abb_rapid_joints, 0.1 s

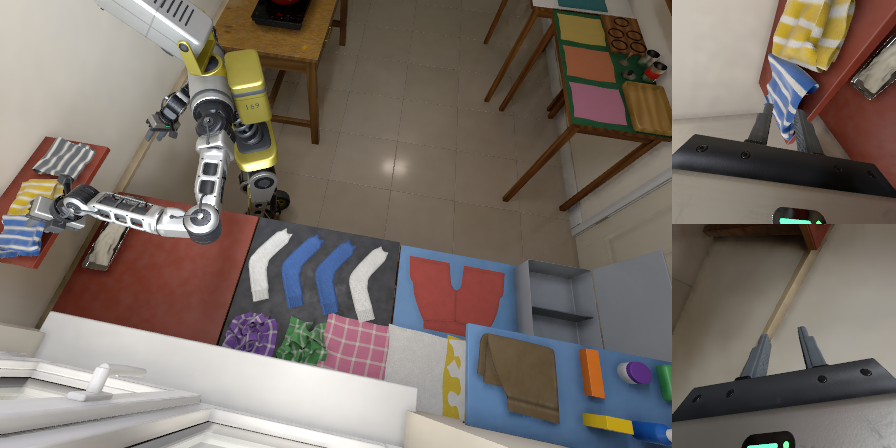R joints 8 36 -54 134 -13 -84 -53, 372 -131 898, 72 0 -69, 62 43 65, 39. L joints 80 81 -70 108 69 -44 -64, 555 375 1171, 86 -13 -50, -49 8 -87, 31. Torso joints 473. Base. Camera -104 948 1980, -13 -42 -90, -97 26 2
T_ROB_R: MoveAbsJ [8.0,36.0,-53.6,133.6,-13.0,-84.3,-53.5], vmax, fine, tool0;
T_ROB_R: g_MoveTo 38.8;
T_ROB_L: MoveAbsJ [80.3,80.9,-69.9,108.1,68.5,-44.1,-63.6], vmax, fine, tool0;
T_ROB_L: g_MoveTo 30.6;
Set_torso [473.2];
Set_base [0.0,0.0,0.0];

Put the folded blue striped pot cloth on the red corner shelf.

T_ROB_L: MoveAbsJ [81.3,82.9,-68.7,110.0,70.5,-45.8,-64.3], vmax, fine, tool0;
T_ROB_L: g_MoveTo 32.1;
